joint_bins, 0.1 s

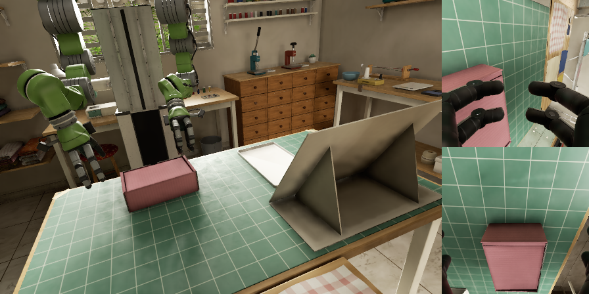R joints -2 -11 59 61 142 138 -55, 497 -126 125, 0 24 -97, -99 -16 -4, 126, tips 19 -91 135, 18 92 135, -18 92 135, -18 -92 135. L joints -17 -38 35 107 145 65 4, 491 136 133, 77 2 -64, 64 2 77, 26, tips 19 22 130, 18 -21 131, -18 -21 131, -18 21 131. Torso joints 832. Base. Camera 1206 88 453, -89 19 -41, 25 96 -9

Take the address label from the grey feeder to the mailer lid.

128 128 128 128 128 128 128 255 128 128 128 128 128 128 128 128 128 128 128 128 128 128 128 128 128 128 128 54 128 128 128 128 128 128 128 128 128 128 128 128 128 128 128 128
